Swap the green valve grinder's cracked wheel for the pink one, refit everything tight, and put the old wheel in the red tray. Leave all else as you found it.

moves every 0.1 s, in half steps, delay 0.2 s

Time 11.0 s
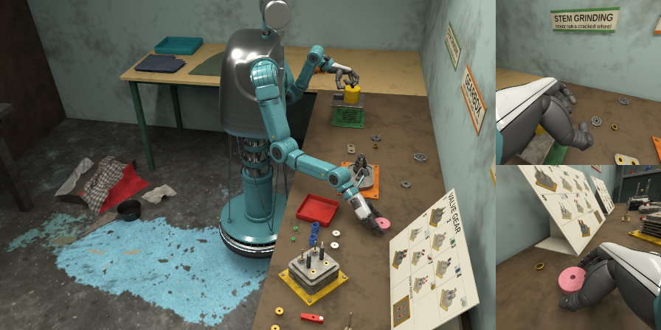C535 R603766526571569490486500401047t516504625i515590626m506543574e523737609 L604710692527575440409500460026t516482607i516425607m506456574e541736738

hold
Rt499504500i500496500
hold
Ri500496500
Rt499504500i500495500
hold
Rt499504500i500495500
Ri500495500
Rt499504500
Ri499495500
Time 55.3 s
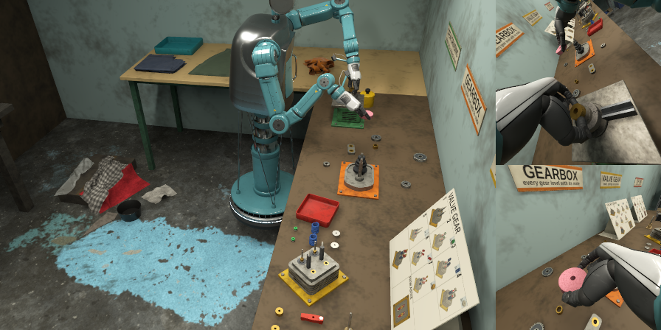C535 R613721649569571514519501402034t515513625i514579625m506545562e523739670 L616731725500600500479500598013t516473606i517434608m506456563e611653815

L500500500499392498500
L500500500499384498500e502522418
L500500500500380500500
L500500500502378499500e488512391
L500498500502378499500e480512390
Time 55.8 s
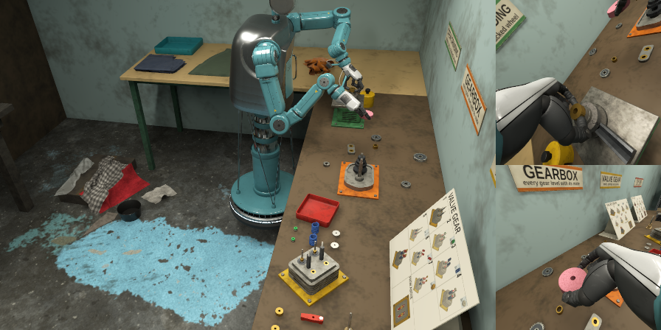C535 R613721649569571514519501402034t515513625i514579625m506545562e523739670 L616731725500600499407500538013t517473606i517434608m506456563e613666802

L497498499502380499500e475512401
L497498499503380501500
L499496498503380501500e469524419
L497496499501380502500e467502428
L497496499501398502500e472488442
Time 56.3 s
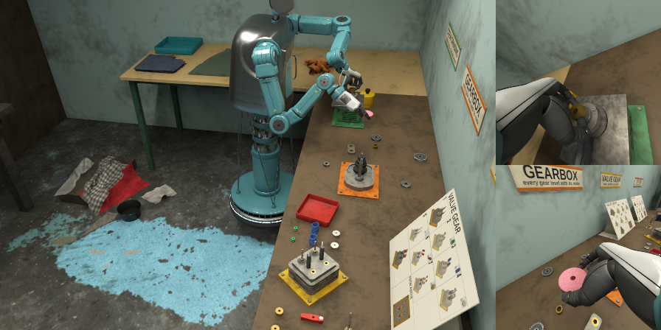C535 R613721649569571514519501402034t515513625i514579625m506545562e523739670 L616731725501600498416500446013t517473607i517434608m506456563e608670782

L497494499501440502500
hold
hold
hold
L499490498e499490498
